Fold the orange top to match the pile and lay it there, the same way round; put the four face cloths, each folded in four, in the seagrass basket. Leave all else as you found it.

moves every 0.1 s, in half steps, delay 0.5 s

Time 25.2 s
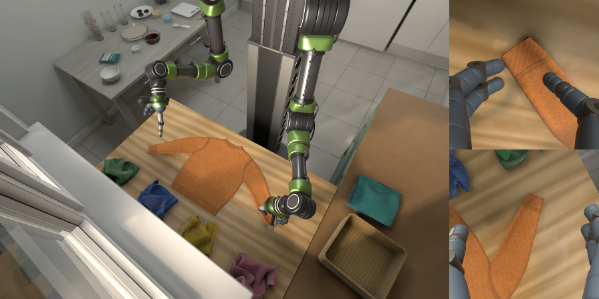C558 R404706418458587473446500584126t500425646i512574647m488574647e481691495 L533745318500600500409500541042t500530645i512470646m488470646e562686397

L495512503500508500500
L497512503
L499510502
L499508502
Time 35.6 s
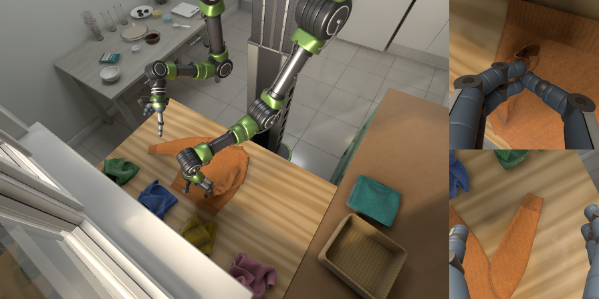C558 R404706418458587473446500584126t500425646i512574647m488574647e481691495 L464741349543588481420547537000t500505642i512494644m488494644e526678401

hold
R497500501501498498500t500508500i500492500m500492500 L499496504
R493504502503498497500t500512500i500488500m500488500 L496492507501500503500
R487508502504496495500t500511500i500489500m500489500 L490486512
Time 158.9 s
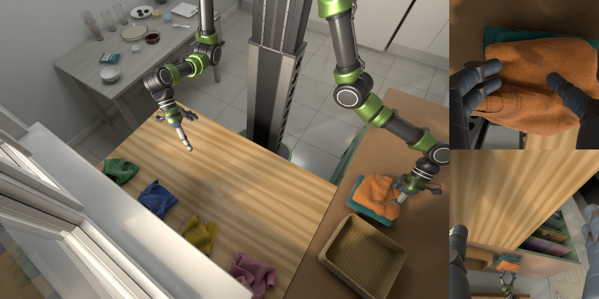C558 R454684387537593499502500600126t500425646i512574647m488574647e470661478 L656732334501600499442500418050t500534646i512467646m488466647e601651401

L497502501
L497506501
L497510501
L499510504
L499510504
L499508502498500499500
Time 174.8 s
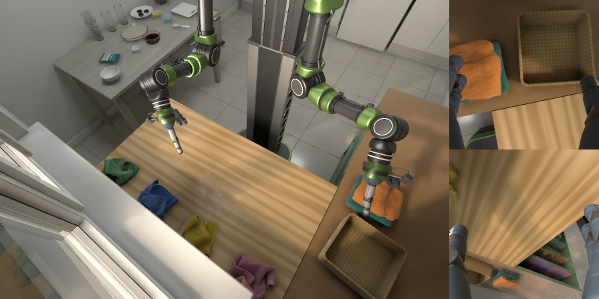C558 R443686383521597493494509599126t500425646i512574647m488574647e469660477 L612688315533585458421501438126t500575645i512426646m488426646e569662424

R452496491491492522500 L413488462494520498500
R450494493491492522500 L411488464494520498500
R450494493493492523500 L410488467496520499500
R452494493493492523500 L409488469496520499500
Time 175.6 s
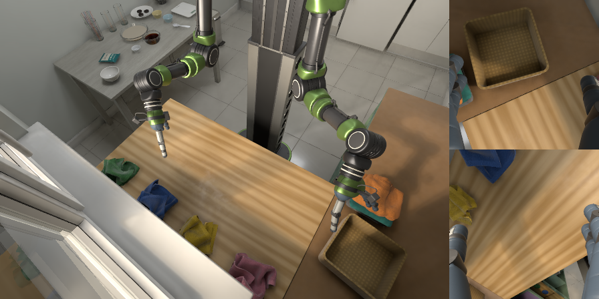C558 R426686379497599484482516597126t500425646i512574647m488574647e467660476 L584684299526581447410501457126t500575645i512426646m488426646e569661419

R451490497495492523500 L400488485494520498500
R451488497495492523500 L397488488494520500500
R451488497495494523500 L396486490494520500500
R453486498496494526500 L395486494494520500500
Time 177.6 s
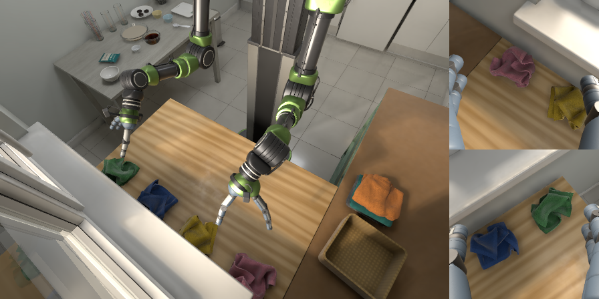C558 R386675375441575469456503590126t500425646i512574647m488574647e462659474 L501675295495571430400501508126t500575645i512426646m488426646e557659408

hold
hold
hold
hold
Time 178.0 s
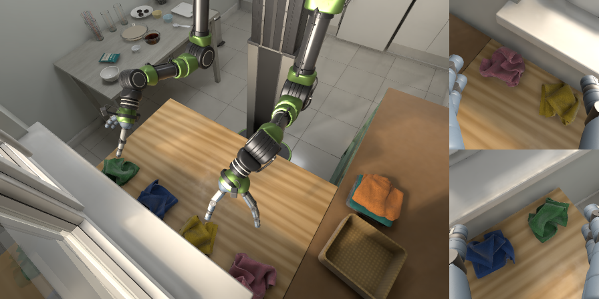C558 R383674375437571468455500589126t500425646i512574647m488574647e462659474 L494674298491570429401500513126t500575645i512426646m488426646e556659408

R504498501
L504498501
hold
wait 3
R501502503 L501502503
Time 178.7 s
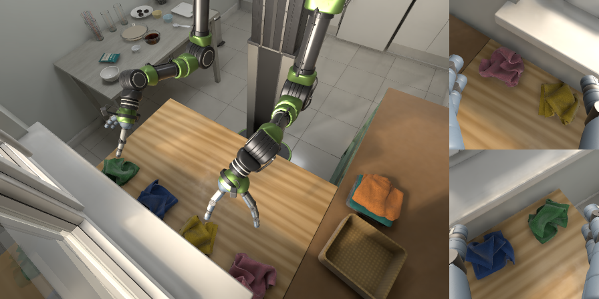C558 R383674375437571468455500589126t500425646i512574647m488574647e462659474 L493674298491570429401500513126t500575645i512426646m488426646e556659408

R501512503e497514497 L501514503e499514497
R501530503e497530497 L501530503e499530497
R501548503e499546497 L501548503e499546497
R499562502e500552500 L499560502e498552499
R499564502e500554500 L500562500e500554500
R501558503e498554499 L499558502e499554497
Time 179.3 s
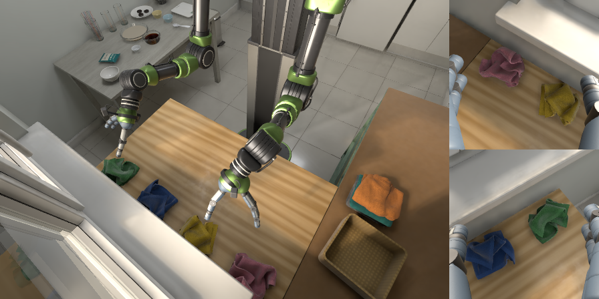C558 R384674375437570468455500589126t500425646i512574647m488574647e462659474 L494674298491570429401500513126t500575645i512426646m488426646e556659408

R501554503e499554497 L501554503e499554497
R502550501e497554497 L501552503e499554497
R502552501e497554497 L501554503e499554497
R502550501e497554497 L502552501e499554497
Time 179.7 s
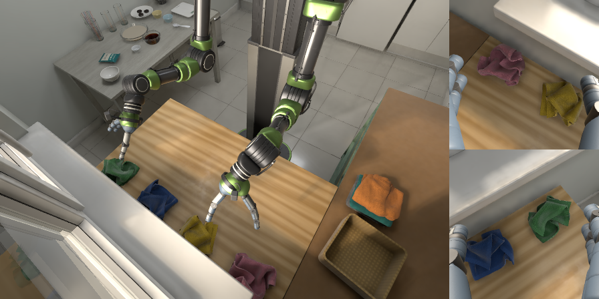C558 R384681375437571468455500589126t500425646i512574647m488574647e462665474 L494681298491570429401500513126t500575645i512426646m488426646e556665408

R501550503e499554497 L502550501e499554497
R501544503e497554497 L501542503e497552495
R501530503e495542494 L501528503e497542495
hold
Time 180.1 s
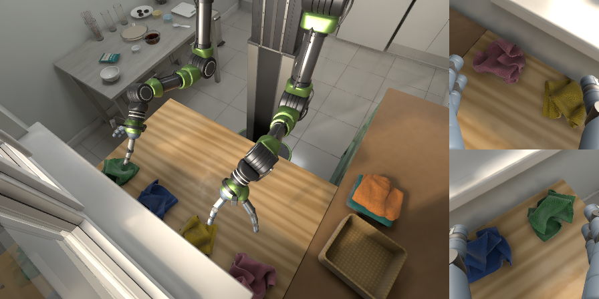C558 R384691375437571468455500589126t500425646i512574647m488574647e463674474 L494690298491570429401500513126t500575645i512426646m488426646e556674408

hold
hold
hold
hold
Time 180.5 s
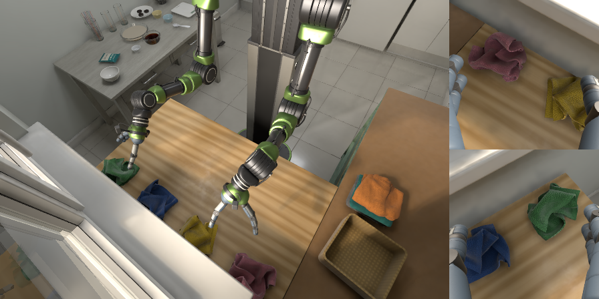C558 R384700375437571468455500589126t500425646i512574647m488574647e463684474 L494699297491570429401500513126t500575645i512426646m488426646e556683408

R508502500t500509500i500492500m500491500
R513504498500498500500t500512500i500488500m500488500
R523506495497496501500i500490499m500489499
R527506494497494501500t500509499i500491499m500490499
R534508492497494501500t500510499i500490499m500489499
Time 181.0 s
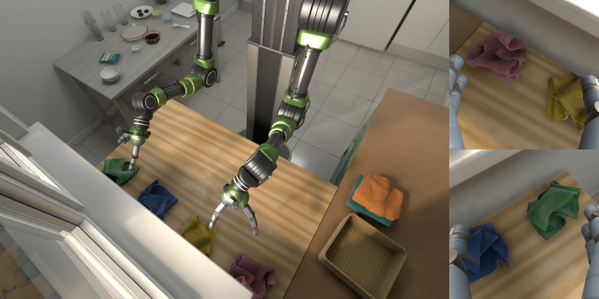C558 R384701375437571468455500589126t500425646i512574647m488574647e462687474 L494701298491570429401500513126t500575645i512426646m488426646e556686408

R537508491499492502500t500510500i500489500m500488500
R542512488499492504500t500511500i500488500m500488500
R546514487497492503500t500512500i500488500m500487500
R550516486497490503500t500511500i500488500m500488500
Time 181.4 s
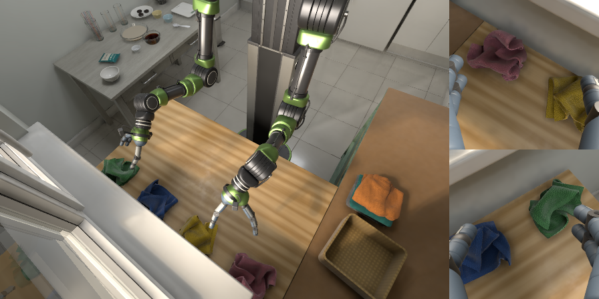C558 R386702374437570467454500589109t500436646i512562647m488562647e463687474 L494701298491570429401500513126t500575645i512426646m488426646e556686408

R553516483497490503500t500511500i500488500m500488500
R556518482497488503500t500512500i500488500m500488500
R558520481496488505500t500512500i500488500m500488500
R560520481496488505500t500512500i500488500m500488500
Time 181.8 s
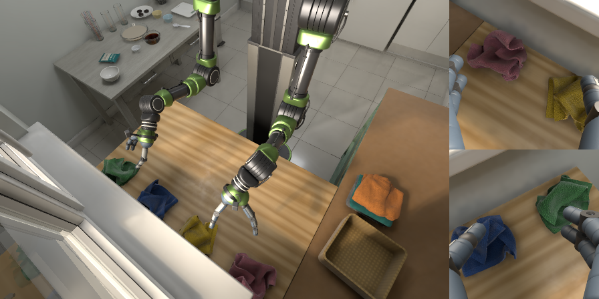C558 R392704372437569464450500587083t500448646i512549647m488548646e465687476 L494701298491570429401500513126t500575645i512426646m488426646e556686408

R560520481496488505500t500512500i500488500m500488500
R560522481497488503500t500513500i500488500m500488500
R558522481497488503500i500492500m500493500
R557522480497488503500t500507498i500495499m500495499
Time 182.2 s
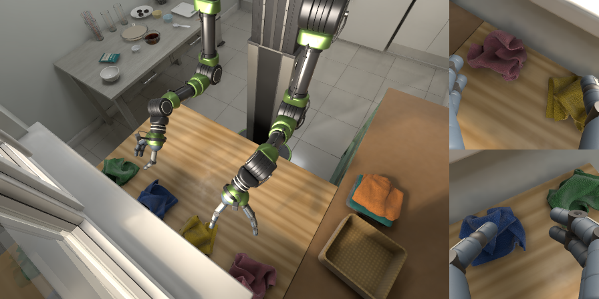C558 R401707369438567459445500584055t500462646i512535647m488534646e468688479 L494701298491570429401500513126t500575645i512426646m488426646e556686408

R558524481497488503500t500504500i500497500m500497500
R557524480497488503500t500506498i500495499m500496499
R558522481497488503500t500513495i500490497m500490497
R559522479497488503500t500502499i500498499m500498499
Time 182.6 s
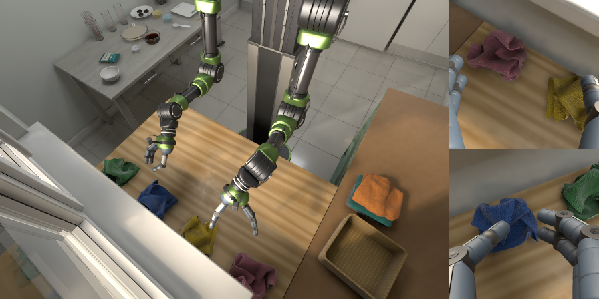C558 R411710365439565454440500580027t500477646i512522647m488521647e471689482 L494701298491570429401500513126t500575645i512426646m488426646e556686408

R560522477497490503500t500507498i500494498m500494498
R563524474497490501500t500494503i500503502m500504502
R563526472497490501500
R566524470497490501500m500504502
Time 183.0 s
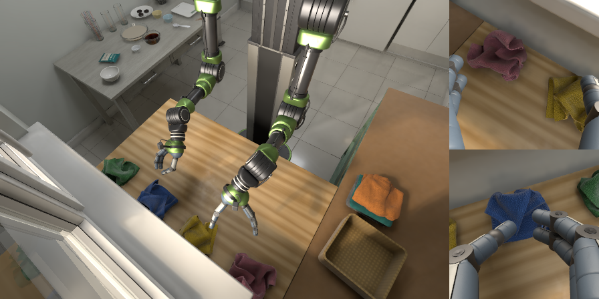C558 R420714361441563449434500575015t500484645i512517646m488516646e473689483 L494701298491570429401500513126t500575645i512426646m488426646e556686408

R567526468497490501500
R567524467497490501500
R565526466497490501500
R563526467497490501500
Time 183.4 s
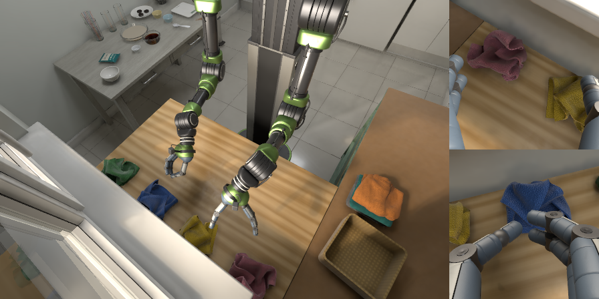C558 R430719357443561445430500571008t500488644i512513645m488513645e474689484 L494701298491570429401500513126t500575645i512426646m488426646e556686408

R559528466497490501500
R553526464498492499500
R549528465498492499500
R542528465497492501500
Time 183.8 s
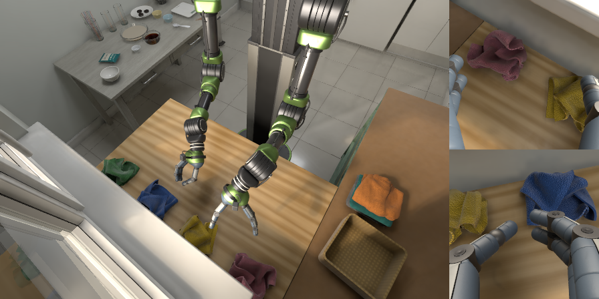C558 R441723351446560441426500567014t500484645i512515647m488515646e474689482 L494701298491570429401500513126t500575645i512426646m488426646e556686408

R535528467497490501500
R524528470497490501500
R515528471499490502500
R507528471
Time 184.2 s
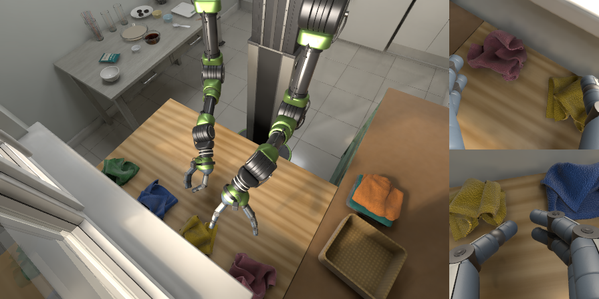C558 R451728345449559438423500564014t500484645i512515647m488515646e474688478 L494701298491570429401500513126t500575645i512426646m488426646e556686408

R501526469500496500500
R497524470
R493522468
R493520470
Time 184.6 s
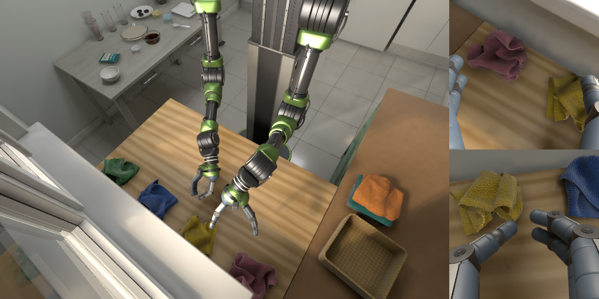C558 R456733339452558434420500560014t500484645i512515647m488515646e475687472 L494701297491570429401500513126t500575645i512426646m488426646e556686408

R493516470
R493514475
R494512479
R495506488
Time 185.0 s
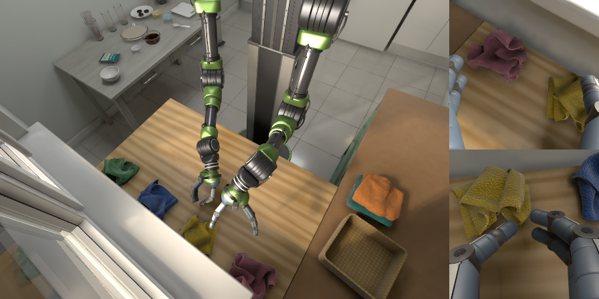C558 R456737334453558433418500558014t500484645i512515647m488515646e474686466 L494701297491570429401500513126t500575645i512426646m488426646e556686408

hold
hold
hold
hold
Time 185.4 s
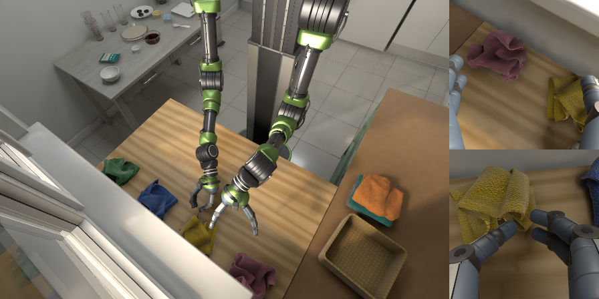C558 R455741328453558433418500558014t500484645i512515647m488515646e473684459 L494701297491570429401500513126t500575645i512426646m488426646e556686408

hold
R500502500
R500506500
R498512499
R496516499
R493518496
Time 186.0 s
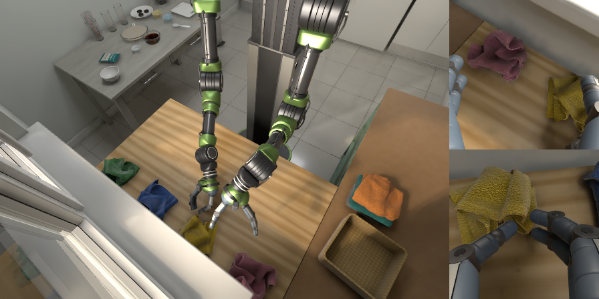C558 R455741327453558433418500558014t500484645i512515647m488515646e473683457 L494701298491570429401500513126t500575645i512426646m488426646e556686408

R492518493
R492514493
R490510491
R490508491
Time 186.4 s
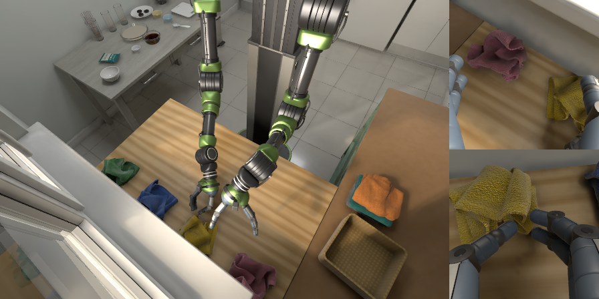C558 R454743327453558433418500558014t500484645i512515647m488515646e473682456 L494701297491570429401500513126t500575645i512426646m488426646e556686408

R487506488
R488504486
R488502486
R488498484
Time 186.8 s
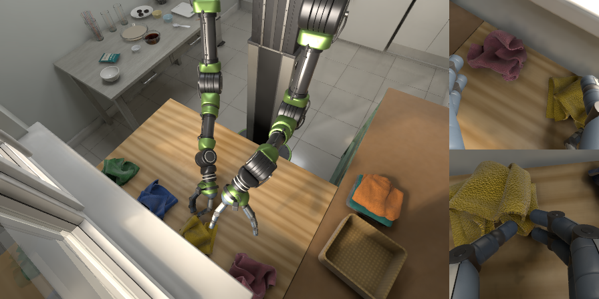C558 R453746325453558433418500558014t500484645i512515647m488515646e472681453 L494701297491570429401500513126t500575645i512426646m488426646e556686408

R488498486
R491498489
R492498491t500503500i500498500m500497500
R497496495t500504499i500496499m500497499
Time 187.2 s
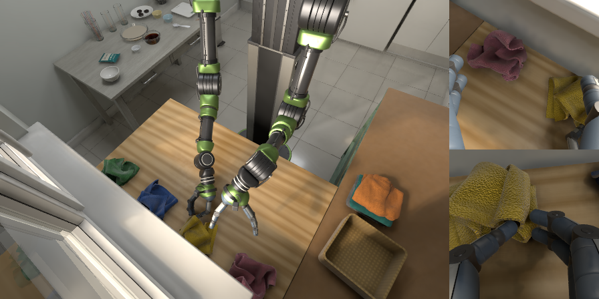C558 R451747323453558433418500558014t500484645i512515647m488515646e471679449 L494701297491570429401500513126t500575645i512426646m488426646e556686408

Rt500512495i500490496m500490496
R504496499t500519490i500484493m500485493
Rt500518491i500485494m500485494
hold
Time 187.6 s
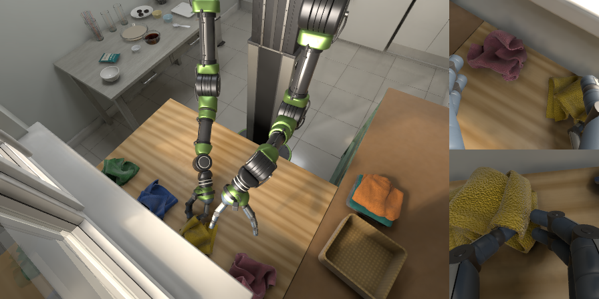C558 R449747320453558433418500558014t500484645i512515647m488515646e470677445 L494701297491570429401500513126t500575645i512426646m488426646e556686408

Rt500512494
hold
Rt500513494i500489495
hold
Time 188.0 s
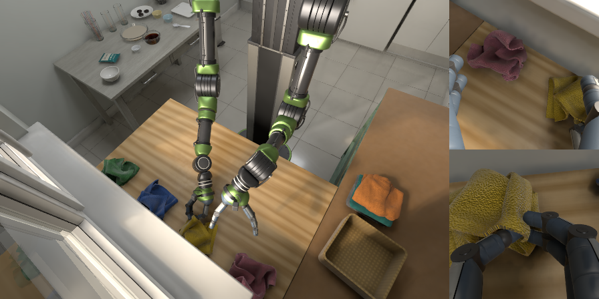C558 R449747319453558433418500558000t500494641i512507644m488507643e470676444 L494701297491570429401500513126t500575645i512426646m488426646e556686408

Rm500490496
hold
hold
Rt500513493i500488495m500489495
hold
hold
R499496504
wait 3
R501490504 L501498504502498501500
R500484508 L500500506
R500478513497500501500 L501498509504496501500
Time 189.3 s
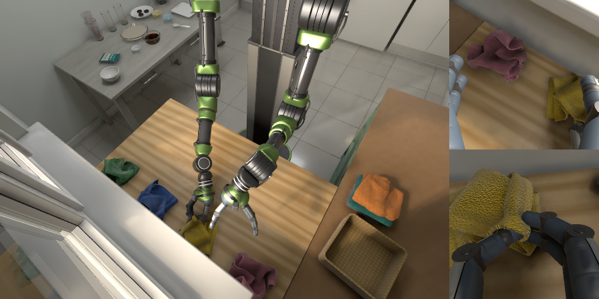C558 R449747319453558433418500558000t500494642i512506644m488506644e470676444 L494701297491570429401500513126t500575645i512426646m488426646e556686408

R501474517 L501498511504496499500
R500470521 L502498513506496500500
R500464521 L502500513506496500500
R500462527 L503500516508494500500
R501462530 L503500516508494500500
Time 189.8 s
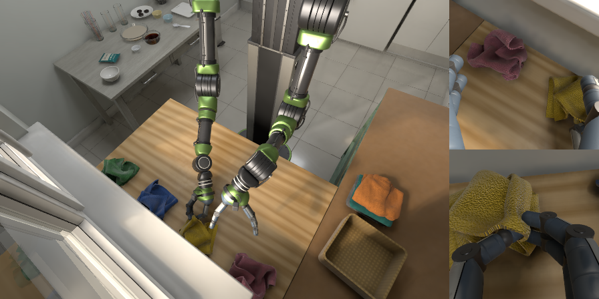C558 R449746319453558433418500558000t500494642i512506644m488506644e470677445 L494701298491571430401500512126t500575645i512426646m488426646e556686408

R502462534502500501500 L503500518508492500500
R501462538502498501500 L503500518508492500500
R501462542504496501500 L503500518508492500500
R500464546504494501500 L505500518510492501500
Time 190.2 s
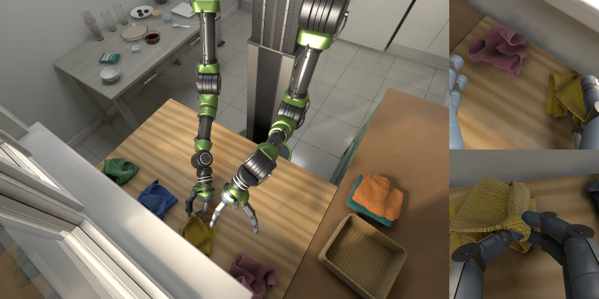C558 R449742322453557433418500558000t500494642i512506644m488506644e471680451 L494701299493573432401499510126t500575645i512426646m488426646e556686408

R503466549506494502500 L505500518510492501500
R503468551506494500500 L505500518510492501500
R505470552506494500500 L503500518510492501500
R504470554506494500500 L502500520510492501500
